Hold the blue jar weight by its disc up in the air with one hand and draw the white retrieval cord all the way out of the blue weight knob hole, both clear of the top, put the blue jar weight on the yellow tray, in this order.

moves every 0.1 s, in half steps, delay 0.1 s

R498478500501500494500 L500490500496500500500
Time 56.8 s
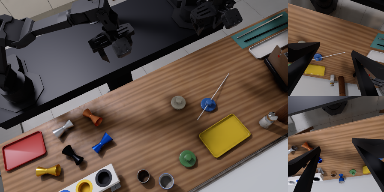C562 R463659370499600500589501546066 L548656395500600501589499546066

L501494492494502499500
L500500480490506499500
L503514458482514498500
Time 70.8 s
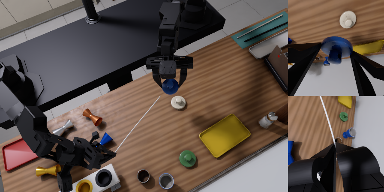C562 R466667285568573508563447443001 L513670343505592461599492493059

R558516595510494515500 L599524426487498507500
R565534604512494519500 L608532419487496509500
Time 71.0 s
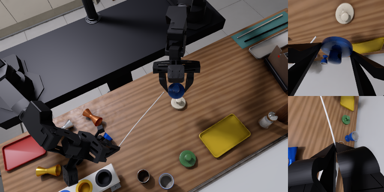C562 R469667290565575511566451442001 L519672339503591459600493493059

R565544606514494522500 L612536416487496509500
R563548604512494521500 L616530414485496508500
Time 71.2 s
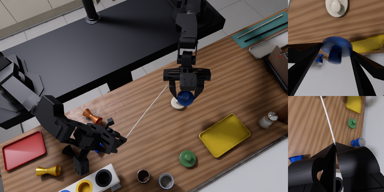C562 R474672298560578515569458441001 L527677333502591458600495494059

R554556593510496517500 L618528415483498508500
R548564578507496513500 L616530418483498508500
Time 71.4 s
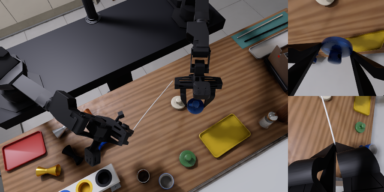C562 R478677306555582519572465440001 L536681327500590456600497494059

R538572557505498507500 L607532421483498508500
R532574538 L599536428485496508500
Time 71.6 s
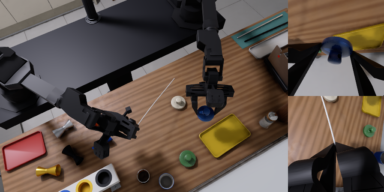C562 R482683313551583521574470440001 L545685321499588453600499494059

R522568523 L583542437
R516552516 L570544447
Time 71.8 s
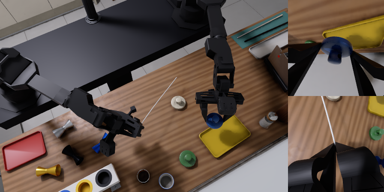C562 R484689315550584522575471440001 L552690316497587451600501495059

R511528509 L553536460
R507510507 L538522470492500501500
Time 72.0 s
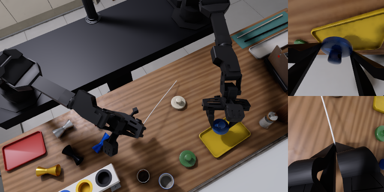C562 R485694316550584522575471440001 L557695313497587451600501496059

L523504478
L512488483
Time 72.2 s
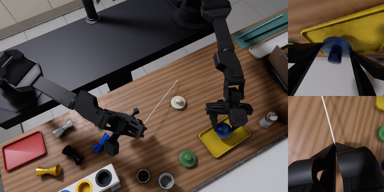C562 R485695317550584522575471440001 L560699311497587451600502496059

hold
hold
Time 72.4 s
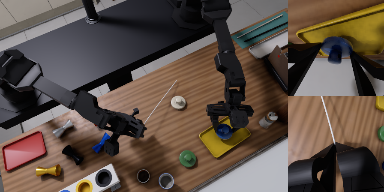C562 R485695317550584522575471440001 L561700311496587451600502496059

hold
hold
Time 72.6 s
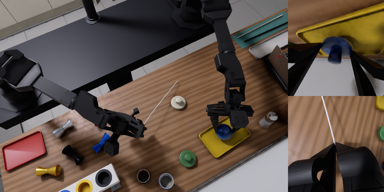C562 R485695317550584522575471440001 L560700311496587450600502496059

hold
hold
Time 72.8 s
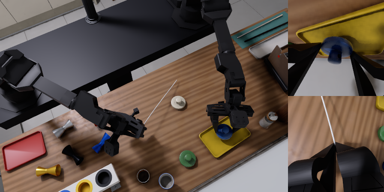C562 R485695317550584522575471440001 L560700311496587450600502496059

hold
hold
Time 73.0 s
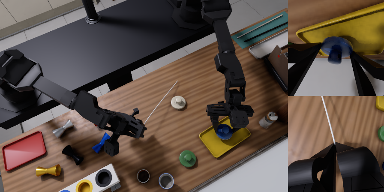C562 R485695317550584522575471440001 L561700311496587450600502496059

hold
hold
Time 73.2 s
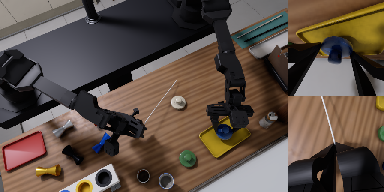C562 R485695317550584522575471440001 L561700311496587450600502496059

R504494502 L505476491
R504498502 L505480491
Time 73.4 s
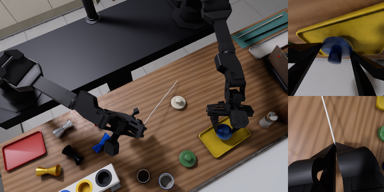C562 R485695317550584522575471440001 L561700311496587450600502496059

R504508500 L505488491
R504516500 L505496492
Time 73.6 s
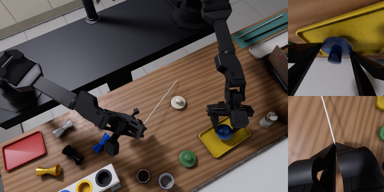C562 R485696317550584522575471440001 L561700311496586450600502496059

R502524500500502498500 L505506494
R502526500 L504512496
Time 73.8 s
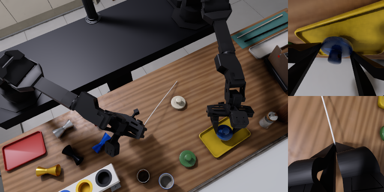C562 R485698317550584522575471440001 L561701310496586449600502496059

R502526498 L504514496
R504526498 L502512496
